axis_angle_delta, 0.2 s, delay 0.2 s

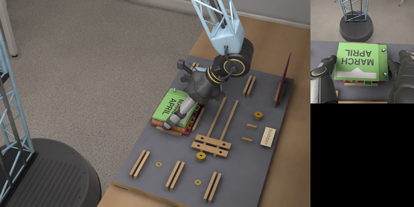R 640 29 59, -56 7 -83, 12 99 0, 146, tips 0 -86 176, 30 108 170, 0 84 178, -30 106 171. Camera 867 -978 1002, -21 71 -67, 96 28 -1

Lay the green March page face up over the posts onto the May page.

position: 0.0 0.0 -0.6; rotation: -0.14 -0.98 0.12 0.1; gripper: 14.9; thumb: 0.0 -0.1 0.0; index: 0.0 0.1 0.0; middle: 0.0 0.1 0.0; ring: 0.0 0.1 0.0
